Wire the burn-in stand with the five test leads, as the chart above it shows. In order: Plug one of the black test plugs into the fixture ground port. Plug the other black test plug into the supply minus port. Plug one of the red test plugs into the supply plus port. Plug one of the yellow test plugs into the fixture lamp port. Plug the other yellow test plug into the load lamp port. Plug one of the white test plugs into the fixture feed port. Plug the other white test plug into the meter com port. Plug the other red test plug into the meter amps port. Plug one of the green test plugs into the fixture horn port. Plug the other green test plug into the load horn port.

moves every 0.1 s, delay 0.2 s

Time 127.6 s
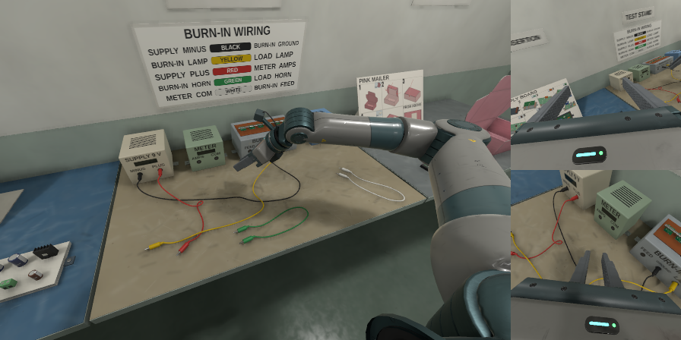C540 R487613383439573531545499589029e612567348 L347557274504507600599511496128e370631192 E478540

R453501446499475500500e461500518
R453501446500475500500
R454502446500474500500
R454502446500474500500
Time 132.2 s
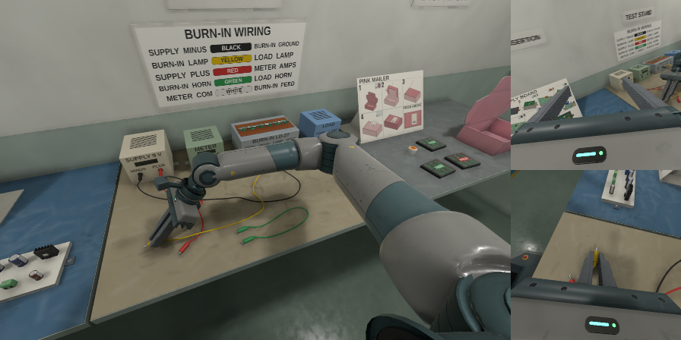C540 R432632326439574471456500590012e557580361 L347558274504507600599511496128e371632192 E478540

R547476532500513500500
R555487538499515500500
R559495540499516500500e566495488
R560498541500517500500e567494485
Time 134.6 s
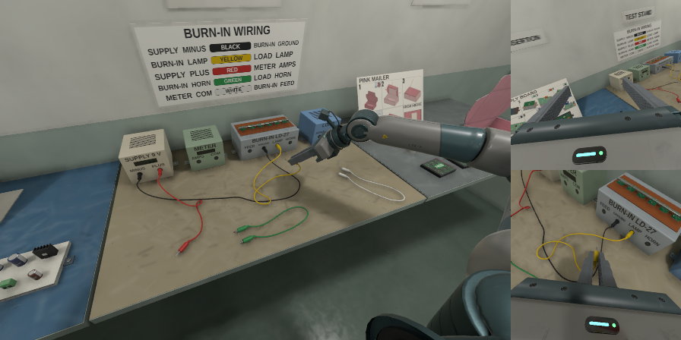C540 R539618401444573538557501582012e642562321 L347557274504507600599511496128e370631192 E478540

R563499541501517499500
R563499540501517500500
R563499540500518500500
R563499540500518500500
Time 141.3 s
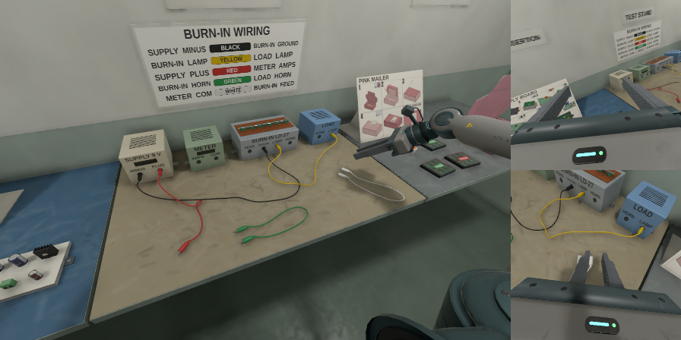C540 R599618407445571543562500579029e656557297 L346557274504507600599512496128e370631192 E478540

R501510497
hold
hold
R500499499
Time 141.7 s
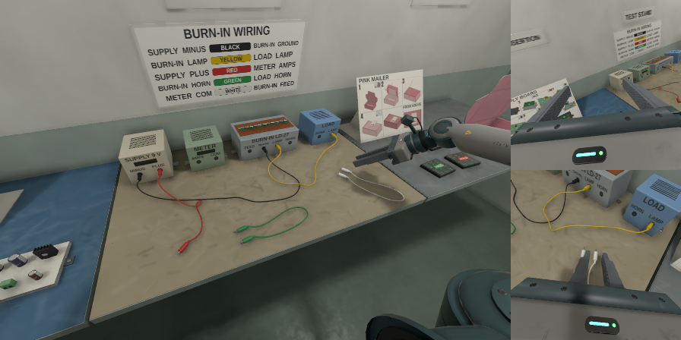C540 R599623405443571541559500581029e656557296 L346557274504507600599511496128e370631192 E478540

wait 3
R495507503
R490516507500499500500
R485526511
R485529511500498499500
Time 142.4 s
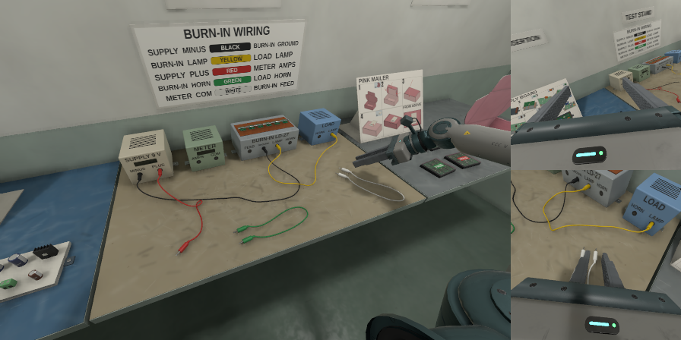C540 R599625405443571542559500581029e656557296 L346557274504507600599512496128e370631192 E478540

R489528507
R494522503
R498513500501500500500
R500506499
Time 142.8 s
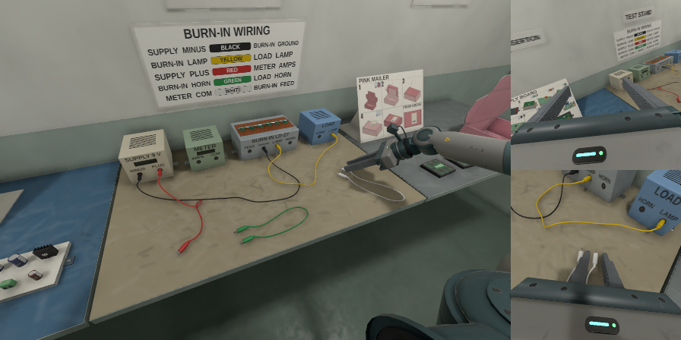C540 R594634408442571540557500582029e654560302 L346557274504507600599511496128e370631192 E478540

hold
hold
hold
R500499499500500500471
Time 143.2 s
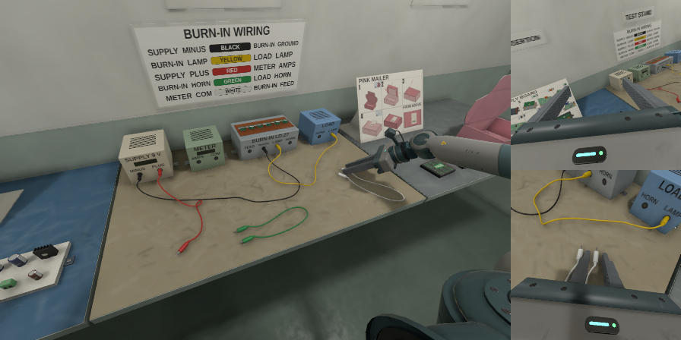C540 R594637409442571541557500582029e653561303 L346557274504507600599512496128e370631192 E478540

hold
hold
hold
hold
hold
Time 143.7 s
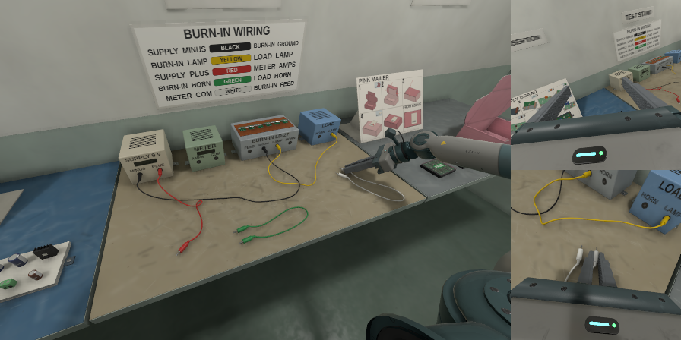C540 R594637409442571541557500582012e653561303 L346557274504507600599511496128e370631192 E478540

R500489499
R499479499
R496466500500501500500
R490459499500502500500
R477459499500505500500
R462464498500507500500
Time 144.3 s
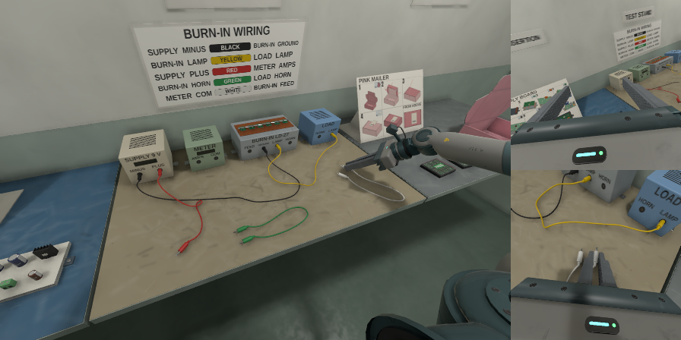C540 R594632409442571541558500582012e654560302 L346557274504507600599512496128e370631192 E478540

R448475498500510500500
R438486498500511500500
R433493499501512501500
R431496499501513501500e485507529
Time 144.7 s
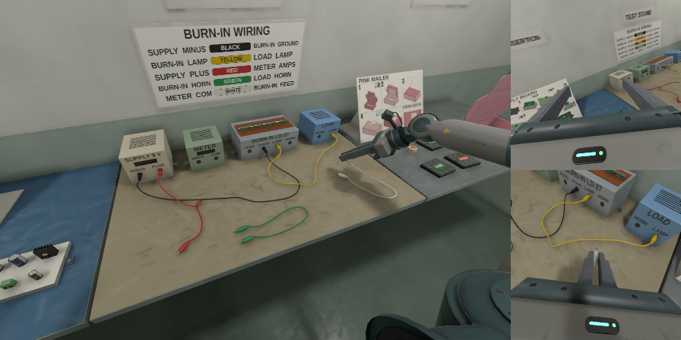C540 R584620409446571544563500577012e654559302 L346557274504507600599512496128e370631192 E478540

R431497498501513501500e481507535
R432496498500514501500e476506540
R432497498500514501500e469511545
R433497498500514500500e465512548
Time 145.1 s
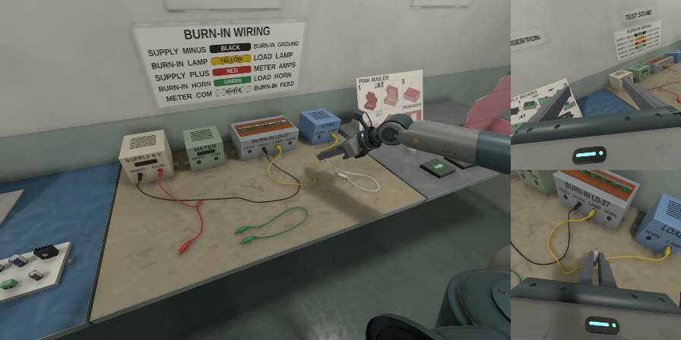C540 R562620408452571552573500568012e650561310 L346558274504507600599512496128e370632192 E478540

R432497498501514500500e457514552
R433498498501514500500e452513553
R433498499501513500500
R434499499500513500500
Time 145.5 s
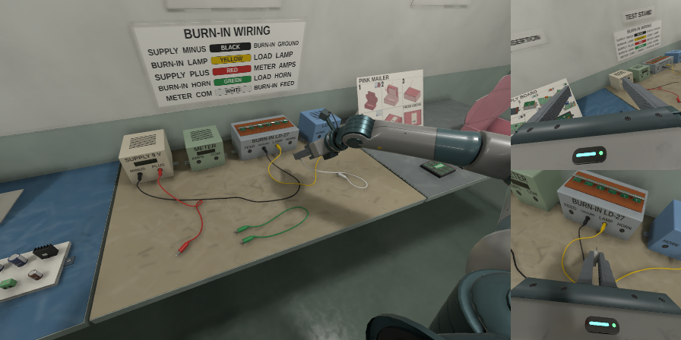C540 R540619408461571558583500556012e639564324 L346557274504507600599511496128e370631192 E478540

R437501502500512501500
R441504504500511501500
R449510510500509500500
R459515516500507500500
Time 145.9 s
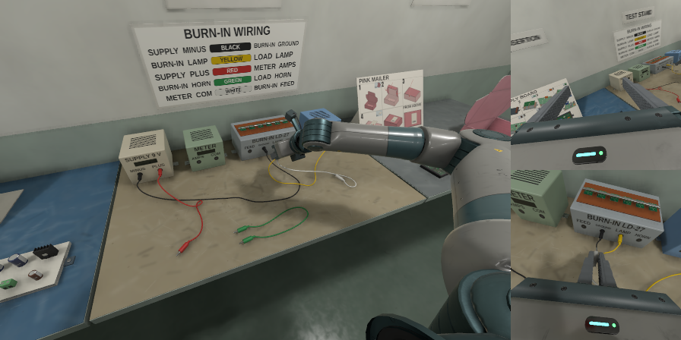C540 R519619408470571563590500544012e621569341 L347557274504507600599511496128e370631192 E478540

R471518520501505500500e462512518
R482518522
R490513519
R495507515
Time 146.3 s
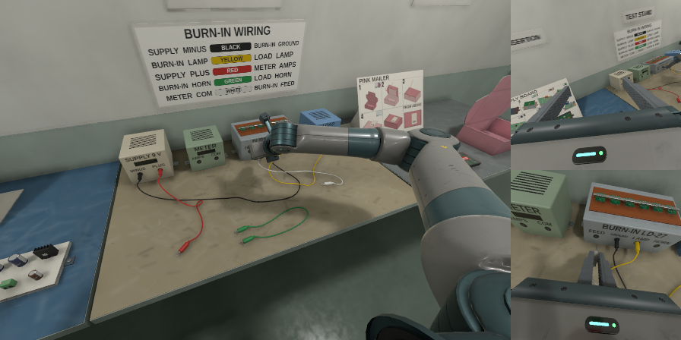C540 R504623412475571566594500535012e604574351 L347557274504507600599511496128e370631192 E478540

R497503509
hold
hold
R501499500
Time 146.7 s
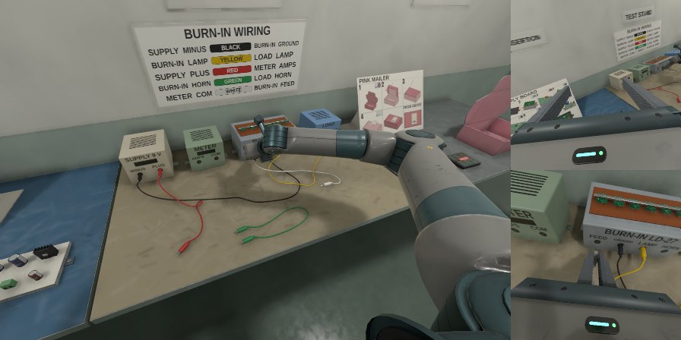C540 R501627418476571567594500534012e600576353 L347557274504507600599511496128e370631192 E478540

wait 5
R502499500
hold
hold
hold
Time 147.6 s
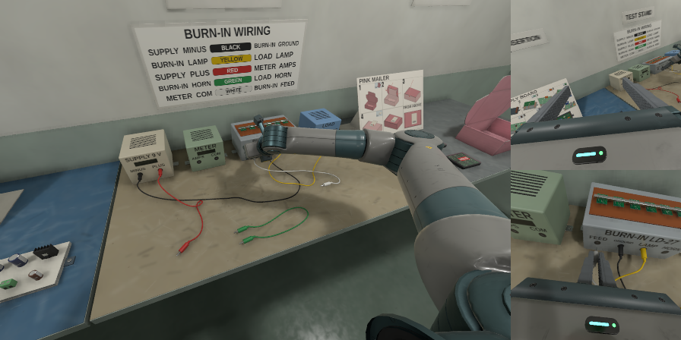C540 R501627418476571567594500534012e599576353 L347557274504507600599511496128e370631192 E478540

R501499499
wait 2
R499499503499500500500
R497500507
R496499510
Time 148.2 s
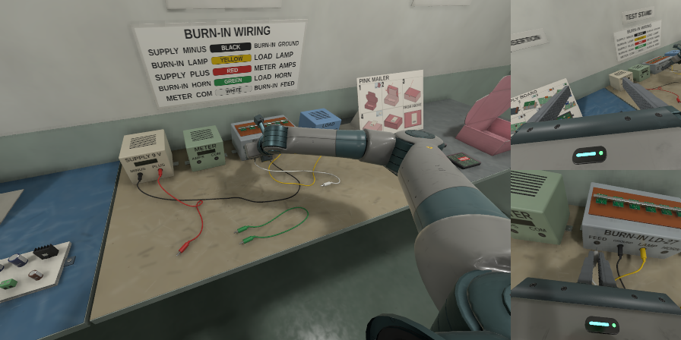C540 R501627418476571567594500534012e600576353 L347557274504507600599511496128e370631192 E478540

R495499511
R496499512
R496499512
R496500513
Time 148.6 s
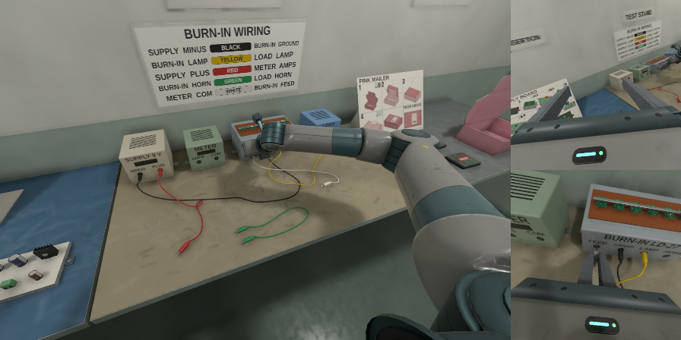C540 R499627422476571566594500535012e598576353 L347557274504507600599511496128e370631192 E478540

R496500513
R497500511
hold
R499499504
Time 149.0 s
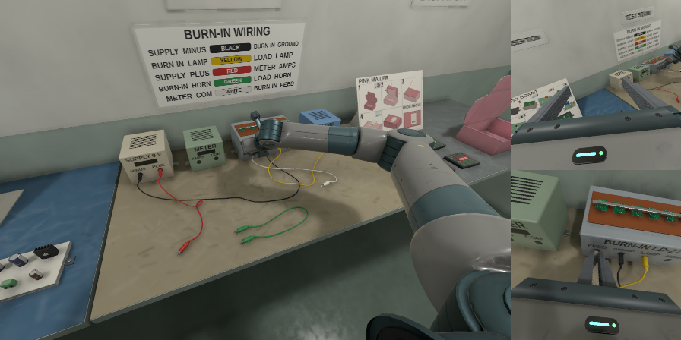C540 R498627425476572565594500535012e595576355 L347557274504507600599511496128e370632192 E478540

R501499500
R502499498
R502498497
hold
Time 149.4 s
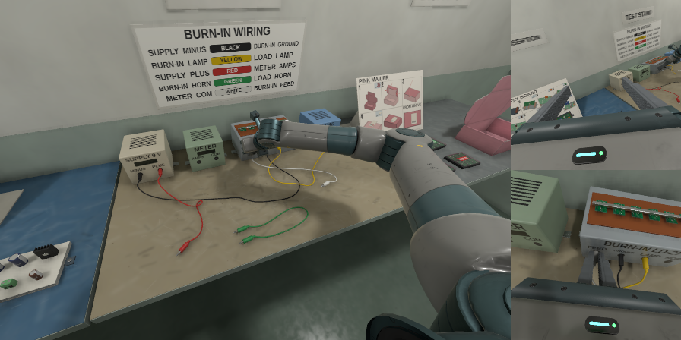C540 R498627425476572565594500534012e595576355 L346557274504507600599511496128e370631192 E478540

hold
hold
R501498497500500500517
hold
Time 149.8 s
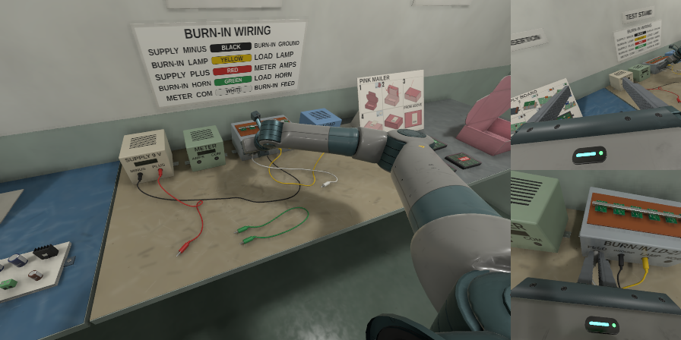C540 R499627425476571566594500534012e596576354 L347557274504507600599511496128e370631191 E478540

hold
hold
R502495498
R503487493e504491500
R506475487
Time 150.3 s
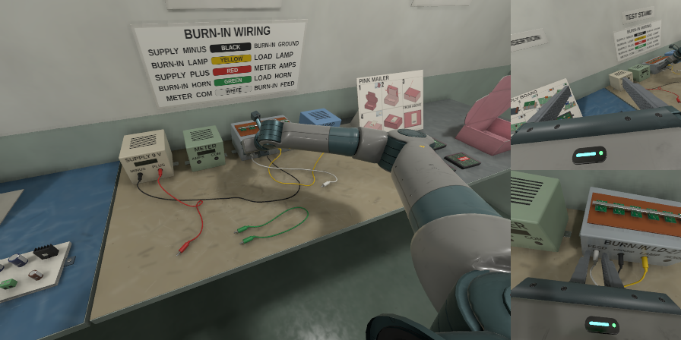C540 R499627424476571566594500534029e596576354 L347557274504507600599511496128e370631192 E478540

R509466482501499500500
R515462479500494500500
R522465477500488500500
R528473479500482500500
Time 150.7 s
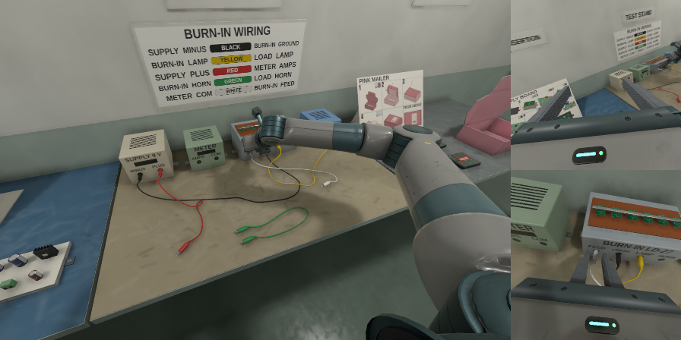C540 R500621421476571566594500535029e598573354 L347557274504507600599511496128e370632192 E478540

R532485482500478500500
R533494485499476500500
R533499488499475500500
R532501488499475500500
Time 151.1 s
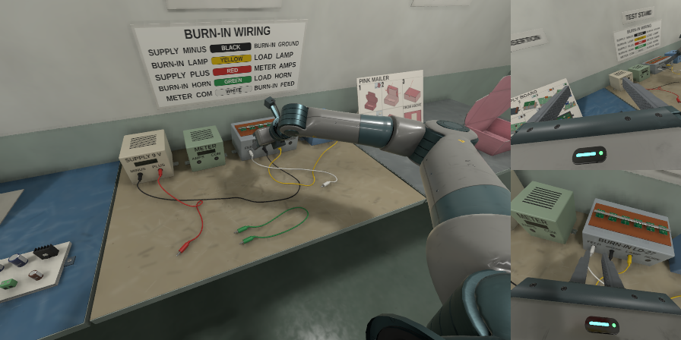C540 R507612415466571561587499549029e612568348 L347557274504507600599511496128e370632192 E478540

R533501488500475500500
R533501488500475500500
R534501488500475500500
R534501488500474500500
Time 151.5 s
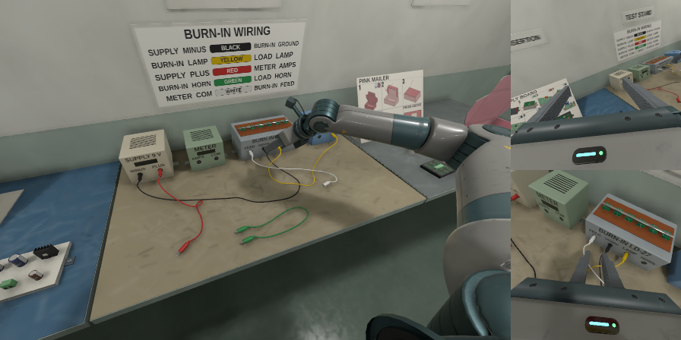C540 R518612411451572549570499571029e626565338 L347557274504507600599511496128e370632192 E478540

R534501487500474501500
R534501487500474500500
R534501486499475500500
R534500486500475500500
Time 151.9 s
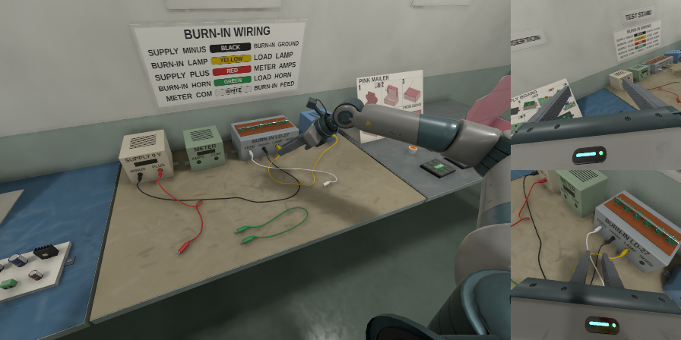C540 R529613407439572533547499588029e635564330 L347557274504507600599511496128e370632192 E478540

R534500486500474500500
R534500486500474500500
R535500486500474500500e498501502
R535501485500474500500e495499506
